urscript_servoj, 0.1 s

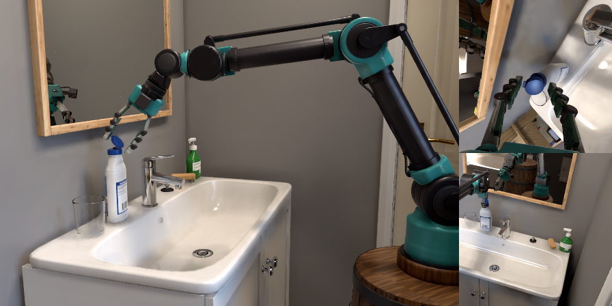R joints -55 30 97 5 55 82, 695 672 1069, 28 51 -81, -39 -71 -58, 58. Camera -488 934 1228, 88 -45 -16, -45 -89 0
servoj([-0.9522, 0.5166, 1.6956, 0.0837, 0.9537, 1.4247])
rq_move(128)

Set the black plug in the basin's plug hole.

servoj([-0.9559, 0.5982, 1.5910, 0.0622, 1.1023, 1.4417])
